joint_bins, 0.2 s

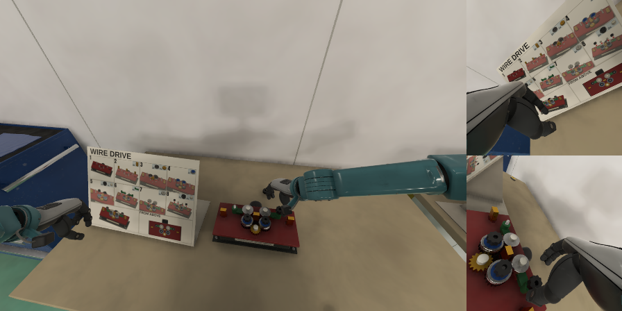R joints 97 52 -119 118 39 -49 74, 469 -199 112, 0 0 -100, 96 26 0, 62, tips 15 7 124, 24 84 125, 7 84 125. L joints 65 89 -76 128 51 -53 53, 411 371 164, 0 0 -100, -100 1 0, 9, tips 15 -29 125, 15 -64 125, 6 -44 74. Torso joints 379. Base. Camera 131 -9 599, 79 -9 -61, -11 -99 0

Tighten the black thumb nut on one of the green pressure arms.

128 127 128 128 128 128 128 157 129 129 128 128 128 128 128 128 128 128 128 128 128 128 128 128 26 128 128 128 128 128 128 128 128 128 128 128 128 128
